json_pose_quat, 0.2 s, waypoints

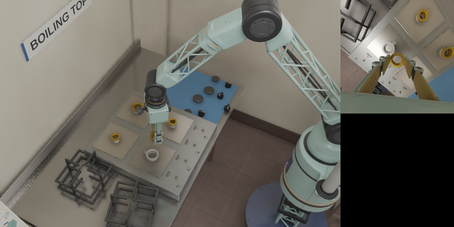R 735 288 993, 0 -2 -100, 64 -77 1, 56. Camera 269 1171 2376, 26 -57 -78, -89 -45 3
{"arm": {"position": [0.735, 0.288, 0.993], "rotation": [0.009, 0.941, 0.339, -0.004], "gripper": 0.056}}

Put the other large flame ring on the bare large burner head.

{"arm": {"position": [0.730, 0.332, 0.993], "rotation": [0.000, 0.941, 0.339, -0.001], "gripper": 0.047}}
